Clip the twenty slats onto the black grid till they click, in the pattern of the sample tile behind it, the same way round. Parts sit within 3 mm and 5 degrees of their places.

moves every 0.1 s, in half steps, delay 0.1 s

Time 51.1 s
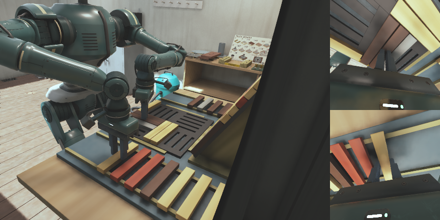C526 R470601375500600501415499553027e401520362 L484601434500600501484501401006e515550502

R502482500 L500534500
R502480498 L500536502
R502480498 L500530502
R502478498 L500504502
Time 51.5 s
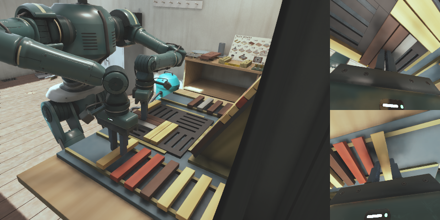C526 R470597375500600501415500553027e400519362 L484601434500600500484500401006e515550502

R502478502 L501476504502500502537
R505482513 L510462510500492500500e508490511
R508484531 L525464522498484500500
R517488556 L544476540500474500500
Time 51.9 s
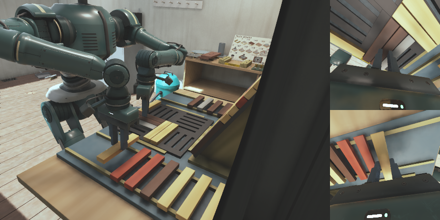C526 R471593377500600501415499553027e400517362 L486596436500600501488501401020e516548502

R523490579e538484509 L562482555500466500500
R526494593e554486514 L572488566500462500500
R525496599e561488519 L577494573500462500500
R525500601 L579498572500462500500
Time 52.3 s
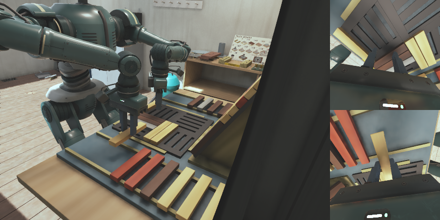C526 R476591395500600500415499553027e408514364 L499592449500600501514501401043e521547516

R527500599 L579500570502462500500
R527500599 L577500571502460500500
R527500599 L577502571500462500500
R525500601 L577500571500462500500
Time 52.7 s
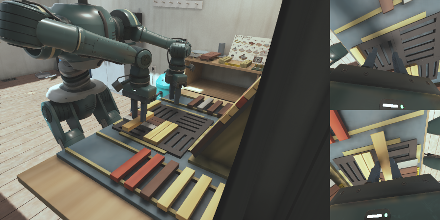C526 R481591416499600501415499553027e423513370 L516592464500600501542501409043e524546535

R527500601e573494551 L579500570500462500500
R527502599 L578502568500460500500
R527500599 L576504569500460500500
R525502599 L565506561500462500500
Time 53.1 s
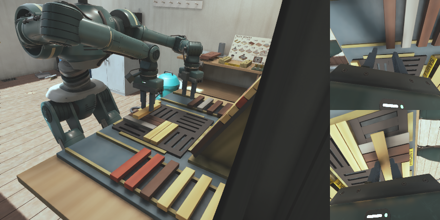C526 R487591438499600501415499553027e439513382 L533593480499600500567501426043e523544552

R524506595 L552510549502464500500
R522512583 L537510534502472500500
R519516570 L522508518500482498500
R513514546 L510506508500490498500
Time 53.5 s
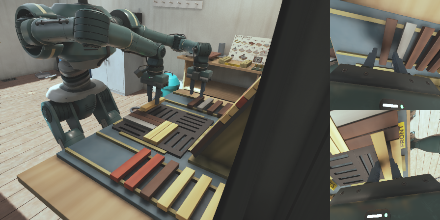C526 R492593458499600501415499553027e452515396 L543594490499600501583501444043e521543560

R507512527 L502502502
hold
R500502502
hold
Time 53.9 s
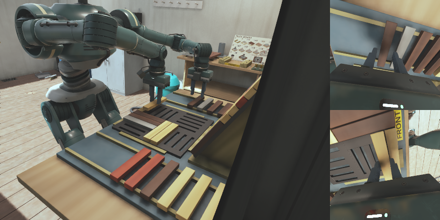C526 R493595463500600501415499553027e456517402 L544595490500600501584500446043e521543561

R500500500
R500502500 L500502500
R500516500498502500500 L500516500
R500528500 L500530502
R502524500 L502532502500500502500
R502514500 L502524500
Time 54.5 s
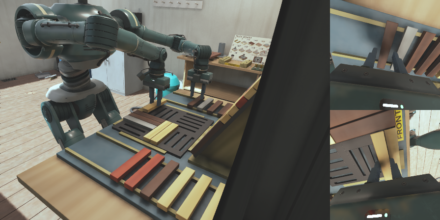C526 R493598463499600500416499554027e456519402 L544598490500600501584501446043e520544561

R500508500 L500514500
R500506500500500500510
R500506500500500500507 L500502500
R500502500
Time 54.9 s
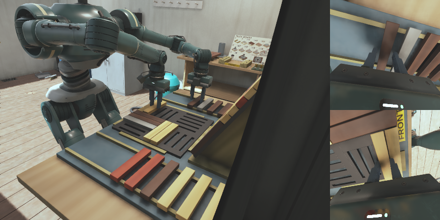C526 R493600463500600500416500554027e457520403 L544602490499600501584501446043e520545560

hold
R498500500 L500498500500500500478
R498490500
R500480500500500500474
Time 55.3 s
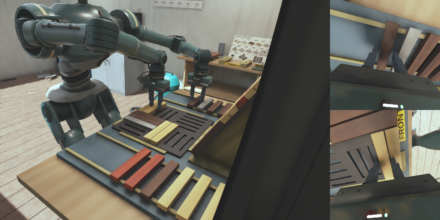C526 R493600463500600500416500554034e457520403 L544602490499600501584501446041e520545560

R502482500 L500500500
R500492500
R500504500
R500512500 L500500500500500500492
